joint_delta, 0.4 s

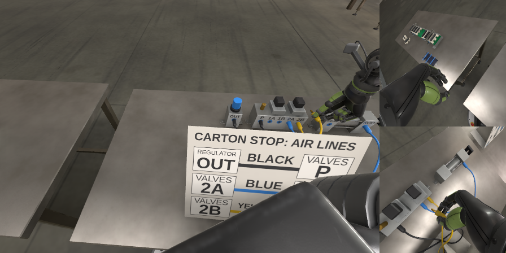R joints 109 113 -100 105 -102 95 -81, 261 -575 159, 21 48 -85, -21 -83 -51, 9, tips 15 35 124, 23 59 125, 6 59 125, -10 42 56, -22 42 51. L joints 133 71 -99 123 -83 105 -89, 360 301 344, -14 -23 -96, -74 -62 26, 20, tips 15 -30 125, 24 -64 125, 6 -64 125, -10 -40 66, -21 -39 60. Torso joints 466. Base. Head -23 52. Camera 89 -30 577, 57 -24 -79, -39 -92 0

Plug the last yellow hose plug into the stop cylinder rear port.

R491510428295518397404491t501520493i498491496m500490495r500500500l501499501 L501499501499501501500499t500500500i500499500m500499500r500500500l501500500 T499 B500500500
